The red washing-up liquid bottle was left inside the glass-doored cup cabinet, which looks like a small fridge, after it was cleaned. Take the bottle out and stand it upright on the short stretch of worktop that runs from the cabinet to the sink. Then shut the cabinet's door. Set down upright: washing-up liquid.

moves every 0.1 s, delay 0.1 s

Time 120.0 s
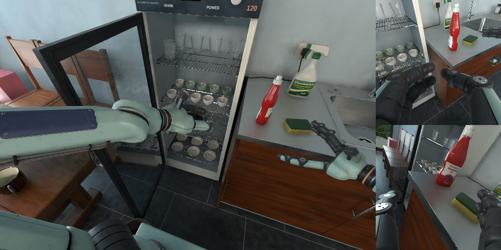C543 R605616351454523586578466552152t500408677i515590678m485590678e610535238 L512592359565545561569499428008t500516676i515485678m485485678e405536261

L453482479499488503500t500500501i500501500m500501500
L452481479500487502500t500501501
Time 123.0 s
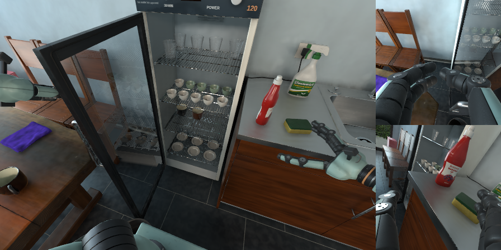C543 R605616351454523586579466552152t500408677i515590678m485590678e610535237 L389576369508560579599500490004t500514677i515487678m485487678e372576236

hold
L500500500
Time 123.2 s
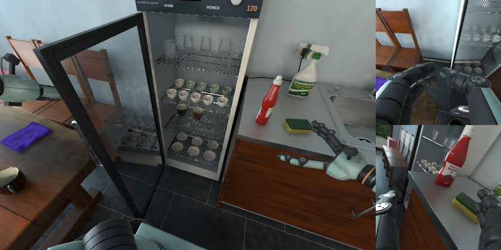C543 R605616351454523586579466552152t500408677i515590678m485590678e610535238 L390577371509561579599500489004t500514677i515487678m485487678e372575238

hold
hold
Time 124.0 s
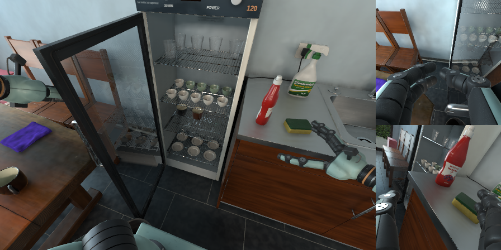C543 R605616351454523586579466552152t500408677i515590678m485590678e610535238 L399576368510561579599500488003t500513677i515487678m485487678e374574236

L544496482500504500500
L549496482500504500500t500502500
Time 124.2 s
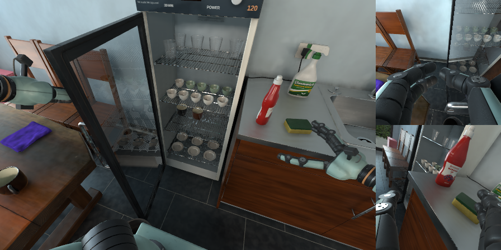C543 R605615351454523586579466552152t500408677i515590678m485590678e610535238 L405575365511560579599500486004t500513677i515487678m485487678e374574235

L551497484500504500500
L552497486500504500500t500501500
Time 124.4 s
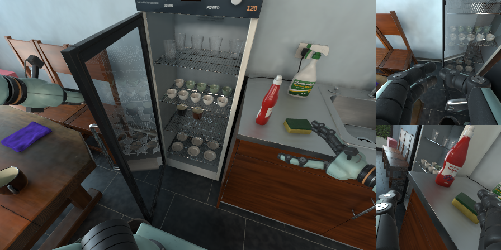C543 R605615352454523586579466552152t500408677i515590678m485590678e610535238 L416575361513560579599500483005t500514677i515487678m485487678e376572233

L553496488500505500500
L553496491500505499500
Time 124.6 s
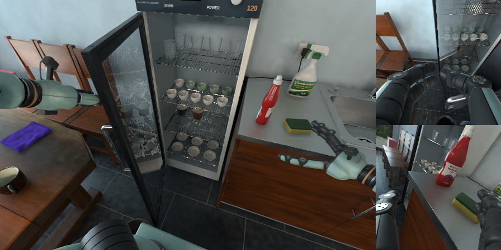C543 R605615352454523586579466552152t500408677i515590678m485590678e610535238 L430574358516560578598500480005t500515677i515487678m485487678e380567232

L553496494500504499500e508482511
L554497497500504499500
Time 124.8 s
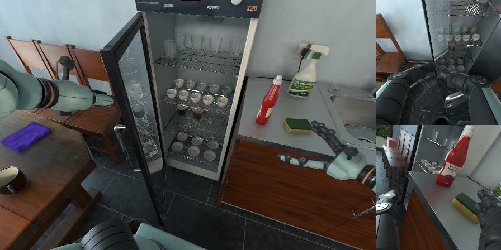C543 R605615352454523586579466552152t500408677i515590678m485590678e610535238 L439573357518560578598500478005t500515677i515487678m485487678e381565232

L554496499500505499500
L554497502500505500500
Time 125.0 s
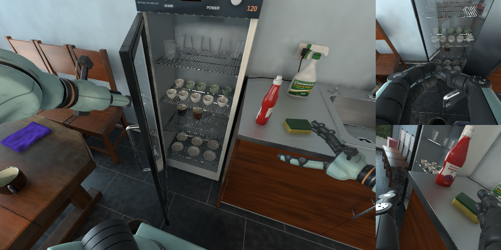C543 R605616352454523586579466551152t500408677i515590678m485590678e610535238 L453572356520560577597500475005t500515677i515487678m485487678e385558237

L554496504501505500500
L554496507501504499500
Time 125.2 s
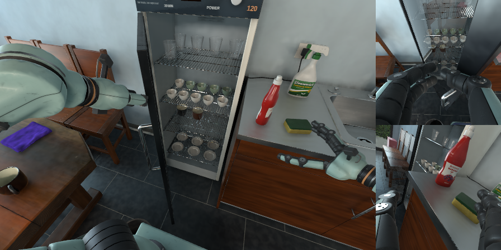C543 R605616352454523586579466551152t500408677i515590678m485590678e610535238 L465572357523560577596500471005t500515677i515487678m485487678e389551242

L553495509501504499500
L552496512501505499500
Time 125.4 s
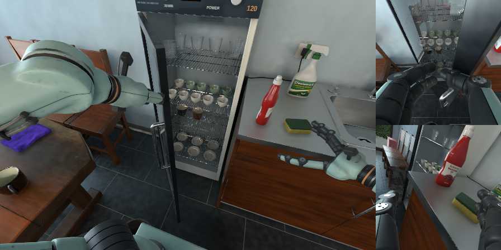C543 R605616352454523586579466551152t500408677i515590678m485590678e610535238 L477570359525559576595500469005t500515677i515487678m485487678e394545247

L552496515501505499500
L551495517501505499500
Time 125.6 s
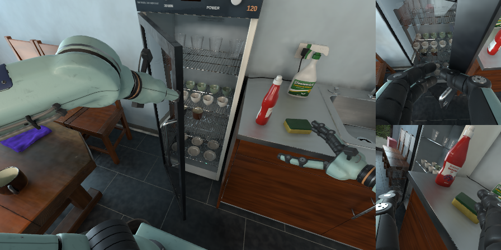C543 R605616352454523586579466551152t500408677i515590678m485590678e610535238 L485570361527559576594500467004t500514676i515487678m485487678e397542251

L550495519501505500500
L548496522501505499500
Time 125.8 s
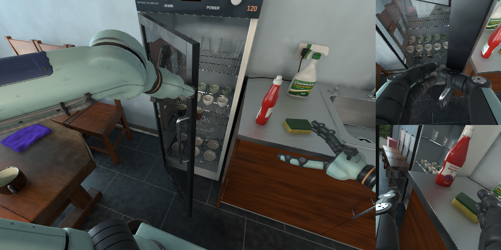C543 R605616352454523586579466551152t500408677i515590678m485590678e610535238 L499569366530559575593500463004t500514676i515487678m485487678e407535262

L548496525502505499500
L546496528502505499500
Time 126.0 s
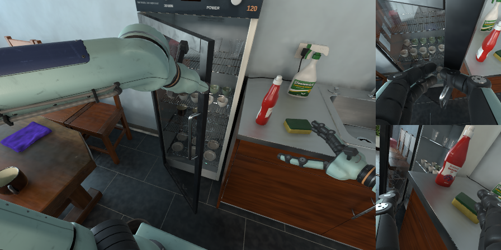C543 R605616352454523586579466551152t500408677i515590678m485590678e610535238 L506568370532559574592500460004t500514676i515487678m485487678e410533265

L545495530502505499500
L543495532502505499500
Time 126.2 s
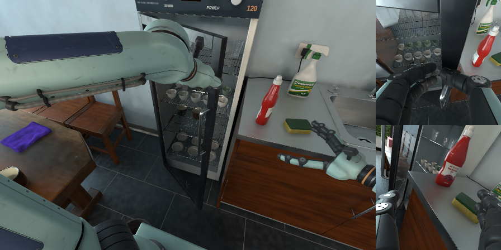C543 R605616352454523586579466551152t500408677i515590678m485590678e610535238 L517567376535558574590500457004t500514676i515487678m485487678e417529273

L541495534502505499500
L539495536502505498500
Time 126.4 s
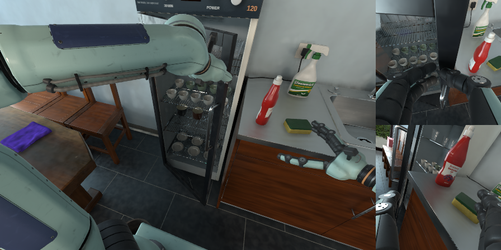C543 R605616352454523586579466551152t500408677i515590678m485590678e610535238 L526566383537557573589500454005t500514676i515487678m485487678e425527281

L537495539502505498500
L535495541502505499500
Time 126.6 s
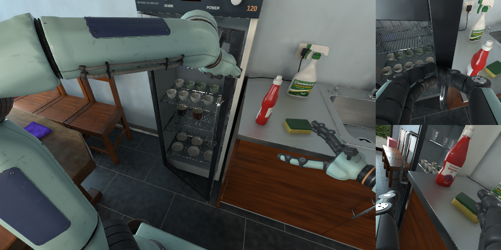C543 R605616352454523586579466551152t500408677i515590678m485590678e610535238 L535565391541557572587500451005t500514676i515487678m485487678e432526288

L533495542502505499500
L528495539502504498500
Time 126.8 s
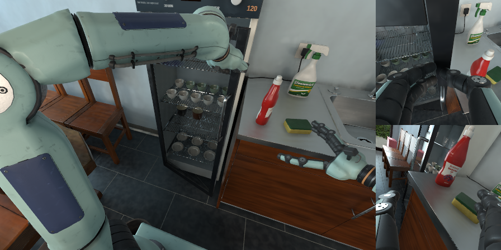C543 R605616352454523586579466551152t500408677i515590678m485590678e610535238 L542564400543556570585500448005t500515676i515486678m485487678e440527295

L523496535502504498500
L519496531502503499500
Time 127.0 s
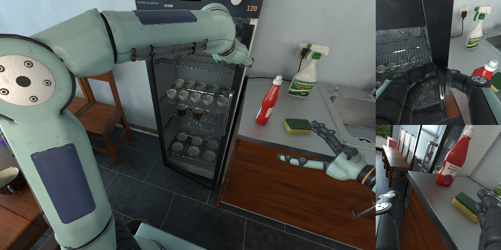C543 R605616351454523586579466551152t500408677i515590678m485590678e610535238 L548563408546555570584500445005t500515676i515486678m485487678e446528302

L516497528502503499500
L514497526502503499500
